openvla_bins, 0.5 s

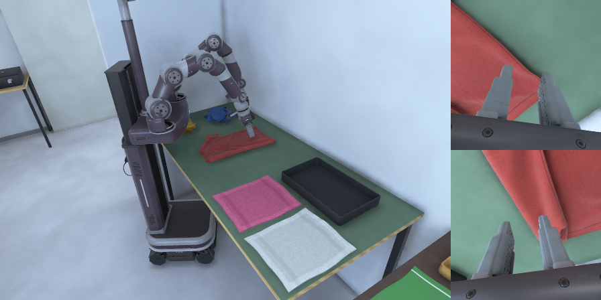R 142 -95 1583, 33 81 48, -13 -47 87, 32. L 107 -210 1785, 9 85 52, 55 -47 69, 33. Base. Camera 1629, -7 -85 -52

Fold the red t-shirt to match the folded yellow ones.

206 129 139 135 173 123 87 128 128 128 128 128 128 89 128 128 128
